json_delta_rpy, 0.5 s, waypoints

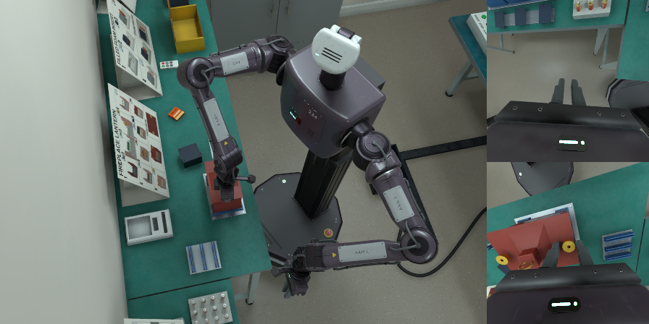R 404 -51 163, 0 0 -100, 55 83 0, 34. L 451 359 156, 37 13 -92, -42 -86 -29, 13. Base. Camera 780 498 1748, -28 -35 -89, -80 60 2

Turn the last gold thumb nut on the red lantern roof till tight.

{"right": {"position": {"x": 0.2, "y": 0.2, "z": -0.5}, "rotation": {"roll": -0.1, "pitch": 0.0, "yaw": 24.2}, "grip": 0.00}, "left": {"position": {"x": -0.3, "y": 0.8, "z": -0.1}, "rotation": {"roll": 0.1, "pitch": -0.1, "yaw": -0.3}}, "base": {"forward": 0.3, "left": 0.4, "turn_left": 0.0}}
